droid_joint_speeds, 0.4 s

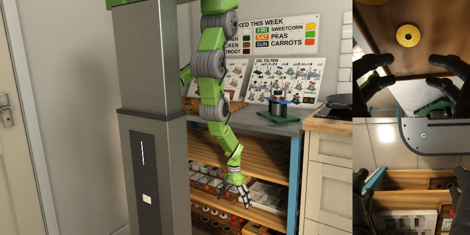R joints -7 -37 39 45 14 -54 -68, 211 -180 514, 0 0 -100, 0 100 0, 126, tips 18 -74 147, 18 74 147, -18 74 147, -18 -74 147. L joints -12 -24 67 72 78 -149 -111, 426 58 903, -5 -26 -96, 98 -18 0, 46, tips 18 31 130, 18 -31 130, -18 -31 131, -18 31 130. Torso joints 718. Base. Camera -861 -775 1247, 73 63 -25, 64 -76 -6

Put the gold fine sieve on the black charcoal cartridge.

[0.00, 0.00, 0.00, 0.00, 0.00, 0.00, 0.00, 0.00, 0.000, 0.000, 0.000, 0.000, 0.000, 0.000, 0.000, 0.000, 0.000, 0.000, 0.000, 0.000, 0.07, -0.03, -0.06, 0.05, -0.02, 0.03, -0.10, 0.63, 0.000, 0.000, 0.000, 0.000, 0.000, 0.000, 0.000, 0.000, 0.000, 0.000, 0.000, 0.000, 0.000, 0.000, 0.000, 0.000]
